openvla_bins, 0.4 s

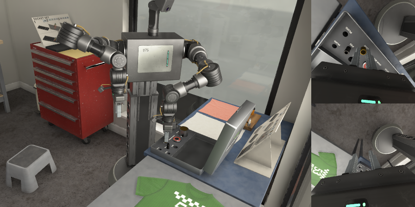R -195 49 1378, -6 89 45, -29 -45 84, 34. L 59 200 1508, -6 89 46, -1 -46 89, 17. Base. Camera 916, 7 -89 -45

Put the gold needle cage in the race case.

128 128 128 128 128 128 78 132 129 129 128 128 128 21 128 128 128
